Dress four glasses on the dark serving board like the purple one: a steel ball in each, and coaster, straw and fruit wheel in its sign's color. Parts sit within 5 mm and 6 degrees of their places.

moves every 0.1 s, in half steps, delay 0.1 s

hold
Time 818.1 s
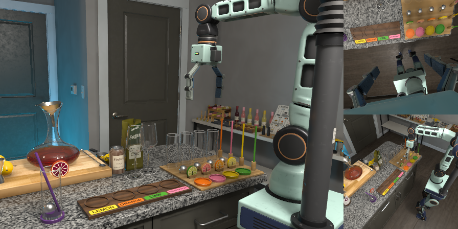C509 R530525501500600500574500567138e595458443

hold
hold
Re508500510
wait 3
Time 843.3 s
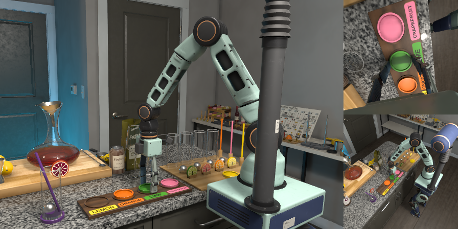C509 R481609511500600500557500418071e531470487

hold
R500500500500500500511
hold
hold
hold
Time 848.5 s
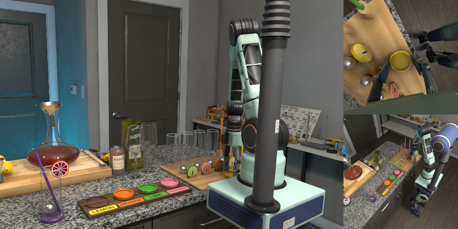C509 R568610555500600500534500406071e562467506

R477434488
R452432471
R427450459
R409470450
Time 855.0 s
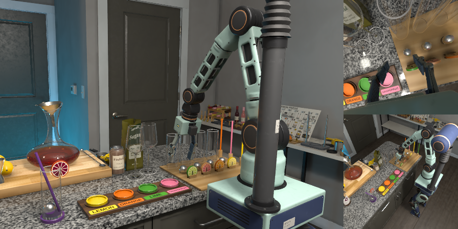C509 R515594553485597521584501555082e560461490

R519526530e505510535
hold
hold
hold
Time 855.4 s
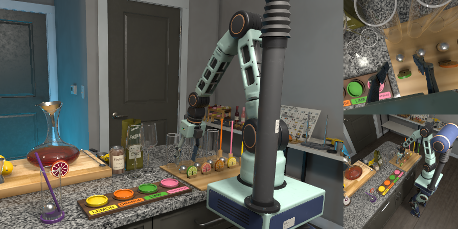C509 R518598558485597521582501557082e562463498

R494524506501500498470
R491546511
R491548511
R495532509
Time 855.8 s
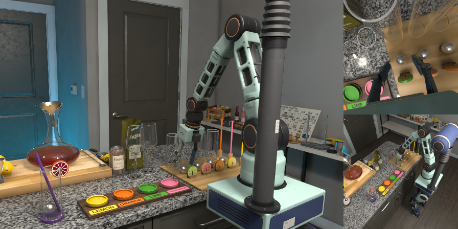C509 R517604560486597521582500557068e559465502

R496516502
hold
hold
hold
hold
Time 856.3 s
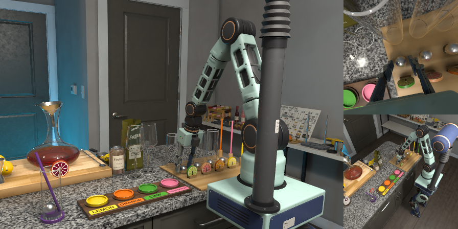C509 R516608560486597521582500557052e556467505

R500500500500500500478
hold
hold
hold
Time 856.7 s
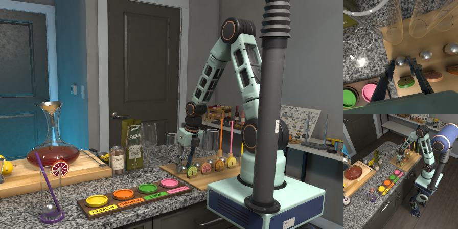C509 R516608560486597521582500557037e556467505

hold
hold
R500500500500500500494
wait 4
R504470493498500499500
R510442483495500497500
R523436465491500495500
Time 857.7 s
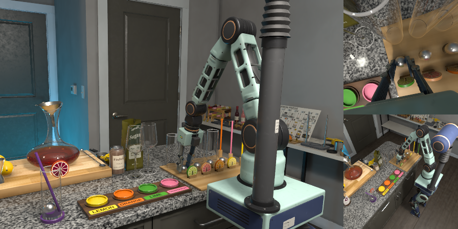C509 R516605560486597521582500557034e558466503

R533446452490500494500
R539460442488500493500
R541476436486500492500
R536508444486500492500
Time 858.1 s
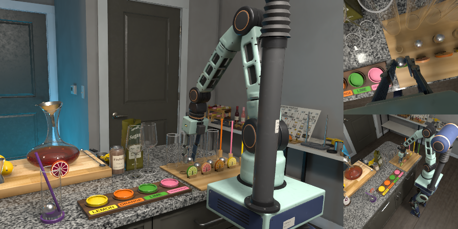C509 R523593550490598514582500557034e564461490

R527540458486500492500
R515562479486500492500
R503564499489500491500
R497552505491500492500
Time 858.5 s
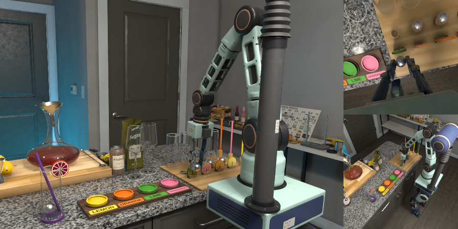C509 R529600541496600505582500557034e564461492

R495532504493500496500
R499512502
hold
hold
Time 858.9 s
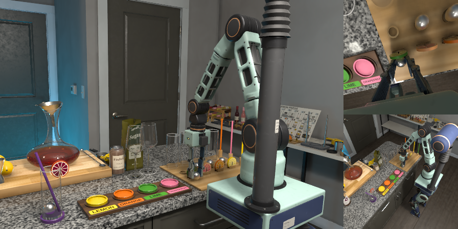C509 R529607542500600499582500557034e560465502

R500500500500500500518
hold
hold
hold
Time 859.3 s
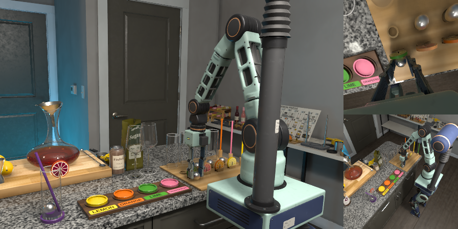C509 R529607542500600500582500557046e560465502

hold
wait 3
R495468504511508502520
R487434511524516507500
R471422518536526510500
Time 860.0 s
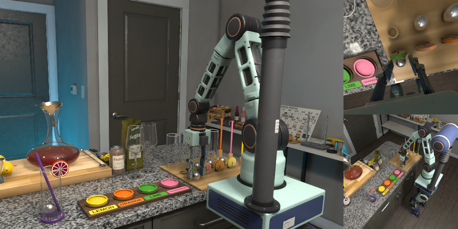C509 R528605543499600502584499555054e560464499

R458426528542532511500
R451436531540532510500
R454444531538530511500
R454450531535528512500
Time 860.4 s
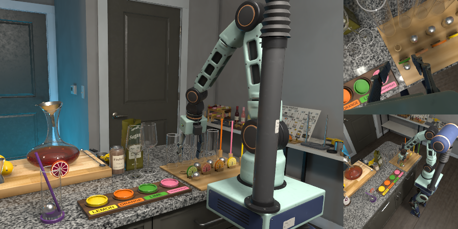C509 R520589548495595531593493535073e564459480

R453452532537528513500
R451450536539530512500
R452456541539528512500
R460476548533524511500
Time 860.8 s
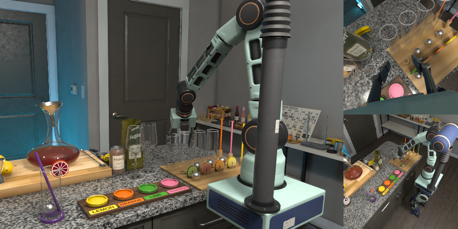C509 R510579554497582557599495513073e562459477

R471494545523518509500
R486500527513510505500
hold
hold
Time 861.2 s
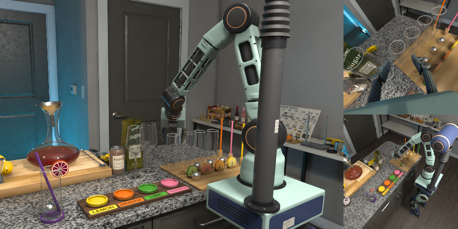C509 R503576563501571570600500499073e554461483

hold
R500524523
R503548546
R501562561e449528551
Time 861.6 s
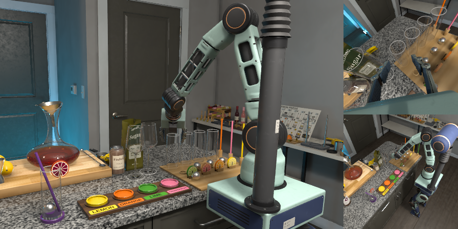C509 R504577564501571571600500499073e552462484

R502560559
R502548548
R502532532
R501516517
